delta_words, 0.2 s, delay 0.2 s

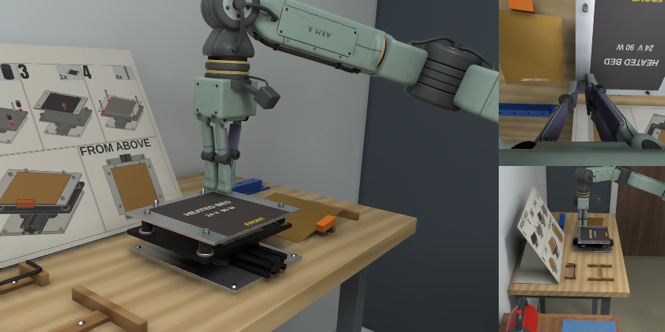R -31 175 709, 0 100 0, -60 0 -80, 12. Base. Camera 259, 1 21 98, 100 -5 0

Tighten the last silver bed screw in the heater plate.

R right 4 away 3 cw 49 close 12 B500500500
